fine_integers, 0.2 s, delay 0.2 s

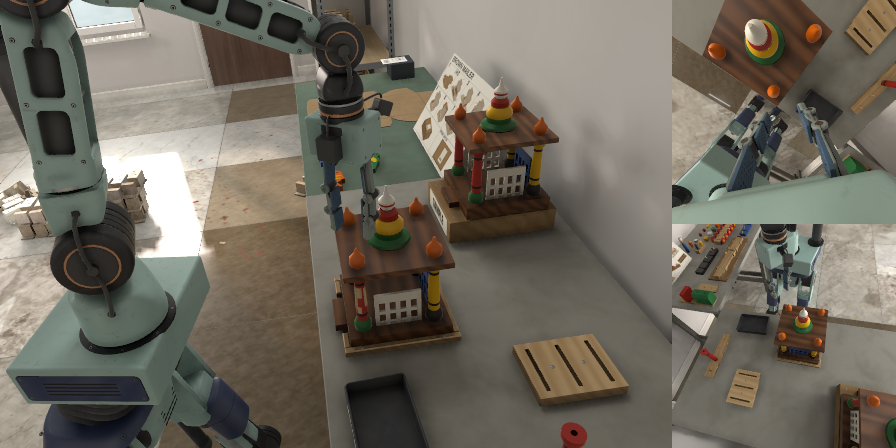R 391 126 305, 0 -1 -100, 88 -47 0, 48. Base. Camera 471 -565 765, -13 82 -55, 99 9 -10
39090,12591,30506,26913,16107,-84,4844,0,0,0

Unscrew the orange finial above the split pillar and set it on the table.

38916,15638,25147,29769,10011,-14,4844,-1,2,0
